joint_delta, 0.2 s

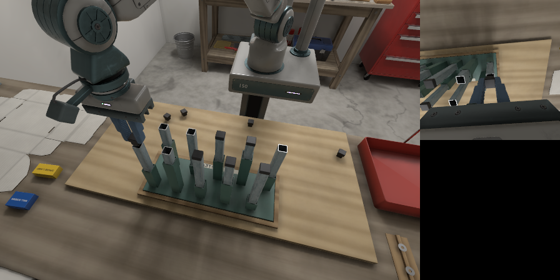R joints 26 45 5 59 -3 76 -22, 650 -254 242, -1 0 -100, 0 -100 0, 20. Torso joints 571. Base. Camera 873 -30 559, -61 -16 -77, -24 97 -1

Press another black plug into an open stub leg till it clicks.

R501500500506500493499480 B500500500
